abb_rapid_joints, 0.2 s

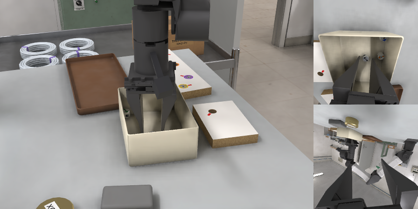R joints 64 -70 166 9 93 -22, 193 -91 125, 48 84 -26, -85 37 -37, 75. L joints 16 35 80 64 87 97, 457 134 25, 0 -5 -100, -99 16 0, 30. Camera 387 -381 363, 13 86 -49, 99 -16 -1
T_ROB_R: MoveAbsJ [63.7,-69.7,166.2,8.7,93.2,-21.9], vmax, fine, tool0;
T_ROB_R: g_MoveTo 75.0;
T_ROB_L: MoveAbsJ [15.9,35.4,80.4,63.6,87.4,96.9], vmax, fine, tool0;
T_ROB_L: g_MoveTo 29.8;

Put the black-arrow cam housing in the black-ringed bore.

T_ROB_L: MoveAbsJ [16.2,35.6,78.9,64.9,88.9,93.1], vmax, fine, tool0;
